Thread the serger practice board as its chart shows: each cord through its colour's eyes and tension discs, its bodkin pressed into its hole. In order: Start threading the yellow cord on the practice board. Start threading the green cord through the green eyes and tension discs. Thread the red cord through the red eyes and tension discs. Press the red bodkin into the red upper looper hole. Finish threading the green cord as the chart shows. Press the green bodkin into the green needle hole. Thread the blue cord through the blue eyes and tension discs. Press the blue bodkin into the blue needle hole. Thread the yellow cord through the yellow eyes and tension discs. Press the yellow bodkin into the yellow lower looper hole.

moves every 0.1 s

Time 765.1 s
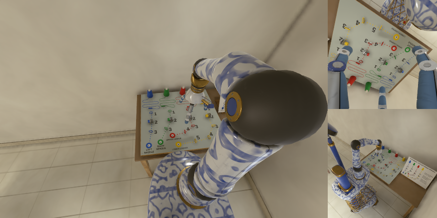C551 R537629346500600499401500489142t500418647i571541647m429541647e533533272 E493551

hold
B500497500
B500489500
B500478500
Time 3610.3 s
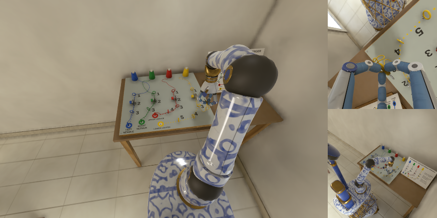C551 R565635362511597477457526587010t500488631i512506633m488506632e546543302 E494551

R497517502495500497500
R496516504496500497500
R495516505496500498500e503511516
R494515506495500498500
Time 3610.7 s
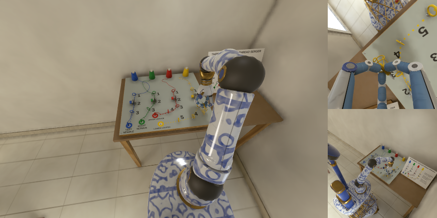C551 R563642364515594470458534584010t500488631i512506633m488506632e546547309 E494551

R494514507495500498500
R492512509496499498500
R491511510497498498500
R489509511497498498500
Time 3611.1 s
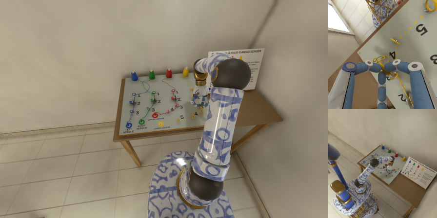C551 R559647368518592464458540581010t500488631i512506633m488506632e546553317 E494551

R489507512498498498500
R489506513498497499500
R489506512498497499500
R488506512498498499500
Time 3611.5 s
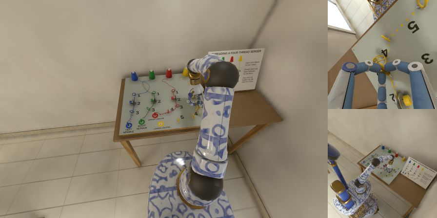C551 R555650373522590462456544578010t500488631i512506633m488506632e543558323 E494551

R488506512498498499500
R488506511499497499500
R488507510500497499500
R488507509500497499500
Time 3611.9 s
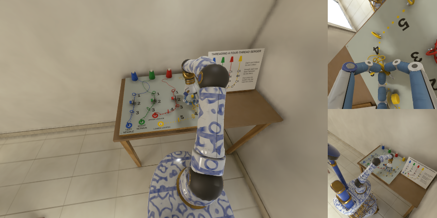C551 R549653378525589461453546576010t500488631i512506633m488506632e540564328 E494551

R489508509499497500500
R489509508499496500500
R489510508
R491509507500497499500
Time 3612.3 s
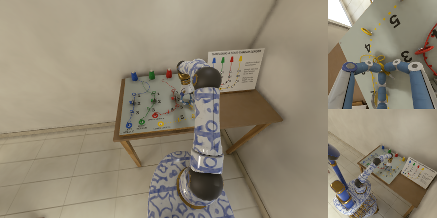C551 R545657382527588461450547573010t500488631i512506633m488506632e537568332 E494551

R493508505499497499500
R494507504
R496506503500499500500
R498503502
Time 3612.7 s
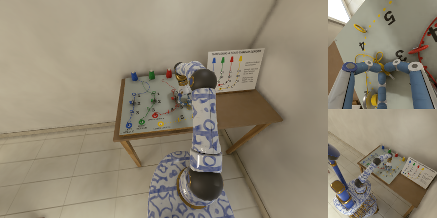C551 R543660383528587461449548571010t500488631i512506633m488506632e535572334 E494551

hold
hold
hold
hold
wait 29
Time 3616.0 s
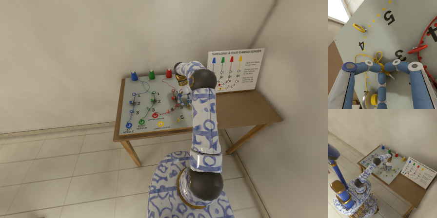C551 R543660384528588461448548571010t500488631i512506633m488506632e535572335 E494551

hold
hold
hold
hold
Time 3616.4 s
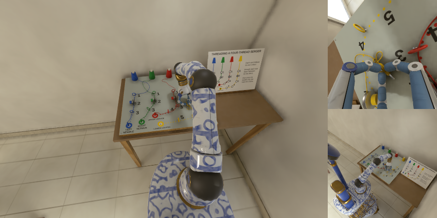C551 R543660384528588461448548571010t500488631i512506633m488506632e535572335 E494551

hold
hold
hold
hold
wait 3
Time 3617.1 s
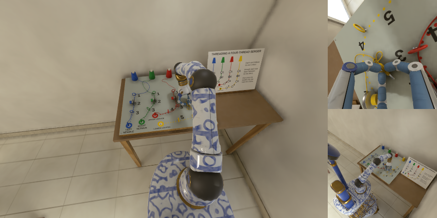C551 R543660384528588461448548571010t500488631i512506633m488506632e535572335 E494551

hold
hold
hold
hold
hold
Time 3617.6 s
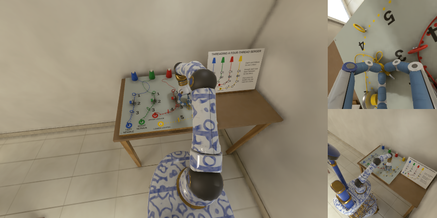C551 R543660384528588461448548571010t500488631i512506633m488506632e535572335 E494551

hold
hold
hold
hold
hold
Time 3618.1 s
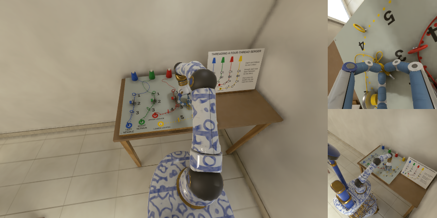C551 R543660384528588461448548571010t500488631i512506633m488506632e535572335 E494551

R501498499500502500500
R502496498500505500500
R504494497500508500500
R505493495499510500500
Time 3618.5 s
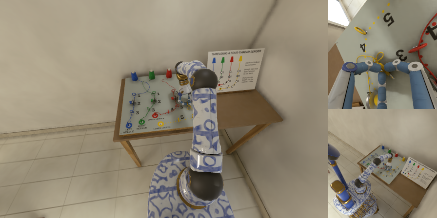C551 R543658383526588459454548574010t500488631i512506633m488506632e536572334 E494551

R505494494499511500500
R505495493500511500500
R504497492500512500500
R503500491500512500500
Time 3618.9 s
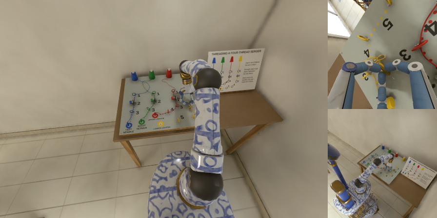C551 R545656380518587455467549581010t500488631i512506633m488506632e539570333 E494551

R502502491500512500500
R500503492500513501500
R498504495499512501500
R497505498499512500500
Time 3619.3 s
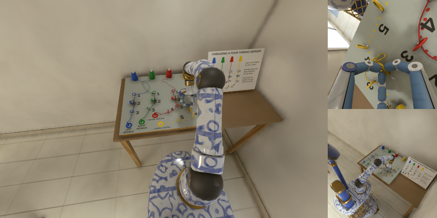C551 R545658376510587452482549586010t500488631i512506633m488506632e541569332 E494551

R496506500500511500500
R495505501500510500500
R496504502500508500500
R497503502500506500500
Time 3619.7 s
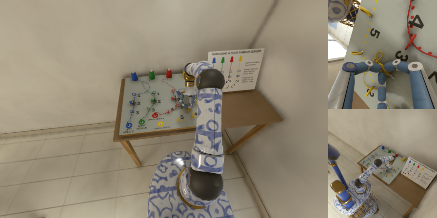C551 R543660377503587451496549587010t500488631i512506633m488506632e541571334 E494551

R499502501
hold
hold
hold
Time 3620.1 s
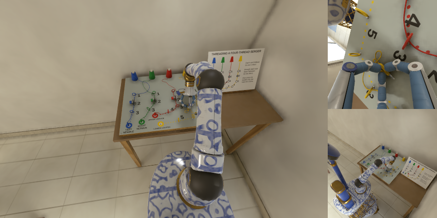C551 R542661377501587451498549587010t500488631i512506633m488506632e542572334 E494551

hold
hold
R500501500500501500500
R500503500
R500504500
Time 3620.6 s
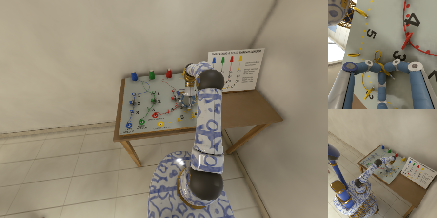C551 R542662377501587451499549587010t500488631i512506633m488506632e542572334 E494551

R500503500
hold
hold
hold
hold
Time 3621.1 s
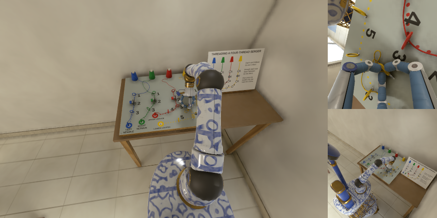C551 R542662377501587451499549587010t500488631i512506633m488506632e542572334 E494551

R500501500
hold
hold
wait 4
Rt500499501i499500499m501501500
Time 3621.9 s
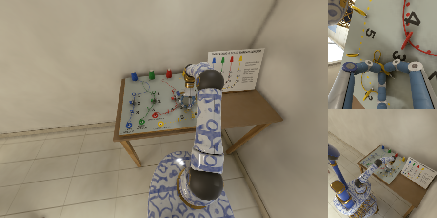C551 R542662377501587451499549587010t500488631i512506633m488506632e542573334 E494551

Rt500497501i500501499m499501500
Ri501501500m499502501
Rt500497501
Rt500498501i501501500m499502501
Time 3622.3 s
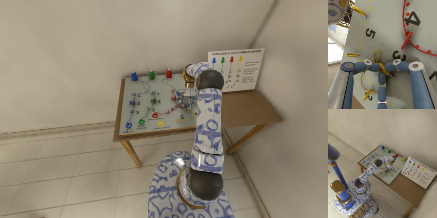C551 R542662377501587451499549587013t500485632i513507632m487507632e542573334 E494551

Rt500498501
Rt500500501i500501500m499502501
hold
Rm499502501
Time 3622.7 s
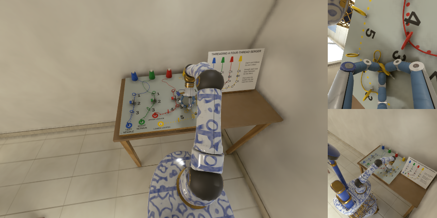C551 R542662377501587451499549587015t500485633i514508632m487507632e542573334 E494551

hold
Rm499502501
hold
hold
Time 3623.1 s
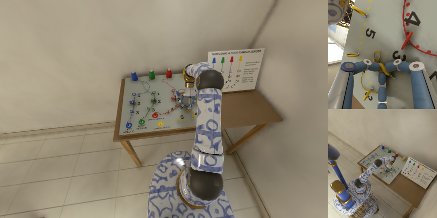C551 R542662377501587451499549587015t500485633i513508632m487507632e542573334 E494551

Rt500498499i501501500m497503501
Ri501501501
Ri502501501m497504502
hold
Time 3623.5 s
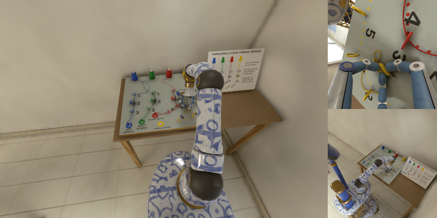C551 R542662377501587451499549587017t500483632i514508633m486508632e542573334 E494551

hold
Rm497503502
Ri501501500
hold
R500501500
Rt500498501i502502501m495504502
hold
Ri503502500
Rt500499500
hold
